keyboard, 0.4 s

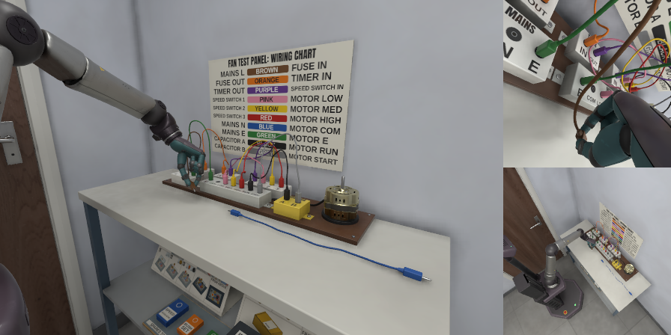R -183 238 738, 8 90 -42, 87 15 47, 1, tips 15 35 124, 17 57 125, 7 45 63, -10 43 56, -22 42 51. Base. Camera 302, 0 25 97, 100 0 0

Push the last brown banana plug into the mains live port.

> a47 r24 w47 i18 q12 j18 x1
